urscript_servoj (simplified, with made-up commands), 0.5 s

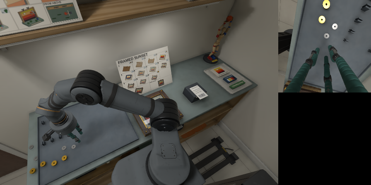R joints 24 -85 54 78 -15 57 70, 419 326 86, -1 -1 -100, 41 91 -1, 38. Torso joints 753. Base. Head -26 50. Camera 10 136 822, 58 -28 -77, -43 -90 0
servoj([0.4272, -1.4921, 0.9411, 1.3624, -0.2607, 0.9888, 1.2235])
rq_move(178)
set_torso([0.753])
set_base([0.000, 0.000, 0.0000])
set_head([-0.4469, 0.8789])

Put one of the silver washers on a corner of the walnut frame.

servoj([0.1133, -1.2446, 1.1379, 1.0323, -0.3044, 1.1383, 1.0863])
set_torso([0.755])
set_base([0.000, 0.000, -0.0001])
set_head([-0.4455, 0.8790])
